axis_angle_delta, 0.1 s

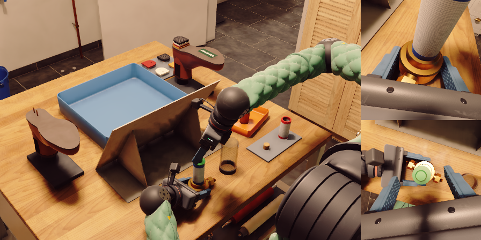R 573 -1 170, 35 17 -92, 45 -89 0, 76. L 575 3 21, 8 -91 -42, -100 -9 0, 68. Camera -67 692 993, 58 -55 -60, -69 -73 1

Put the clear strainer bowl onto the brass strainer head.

right position: 0.1 -1.6 1.4; rotation: -0.35 0.23 0.91 6.1
left position: 0.0 0.0 -0.1; rotation: 0.93 -0.33 -0.17 0.3; gripper: 5.8
